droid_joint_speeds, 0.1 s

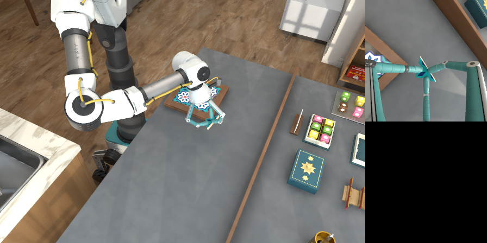R joints 40 57 -55 116 -136 78 -45, 500 -227 54, 39 -2 -92, 11 -99 7, 17, tips 0 -16 167, 9 6 167, -16 10 167. Torso joints 479. Base. Camera 598 -956 967, -18 60 -78, 96 29 0

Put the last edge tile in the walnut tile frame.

[0.26, -0.64, -0.18, -0.33, 0.33, 0.49, -0.29, 0.99, 0.000, 0.000, 0.000, 0.000, 0.000, 0.000, 0.000, 0.000, 0.000, 0.000, 0.000, 0.000, 0.00]
